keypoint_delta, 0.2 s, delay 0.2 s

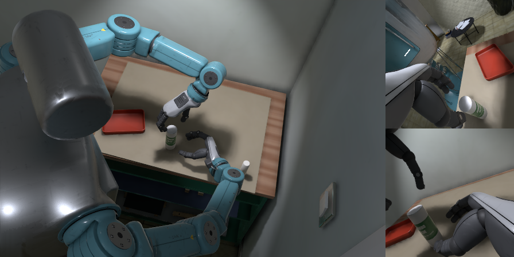R 94 1147 698, -85 41 33, 36 0 93, 52, tips 15 13 124, 21 80 125, 4 80 125. L 46 1048 714, 0 100 0, 88 0 47, 52, tips 15 -13 124, 24 -80 126, 6 -80 125. Base. Camera 1201, 8 83 55, 99 -10 0

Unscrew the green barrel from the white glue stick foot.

R465519515503500510495500489t500506500i500495500m500496500 L498551503489500494510500505t500494500i500505500m500507500 B500500500
